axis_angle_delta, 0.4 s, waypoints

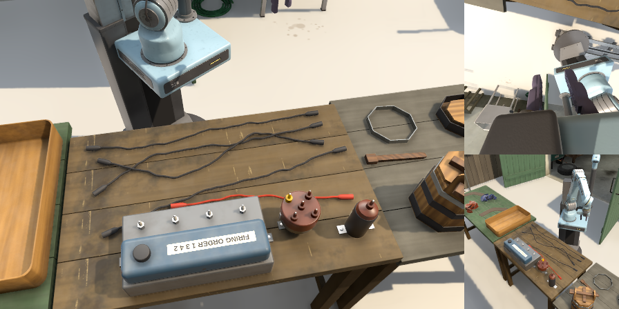R 436 188 360, -2 6 -100, -14 -99 -6, 34. Base. Camera 1018 -512 923, -44 38 -82, 66 76 0

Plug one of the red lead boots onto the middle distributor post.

position: 7.3 -2.7 -5.1; rotation: 0.39 0.11 -0.91 25.3
base: 0.0 0.0 0.0
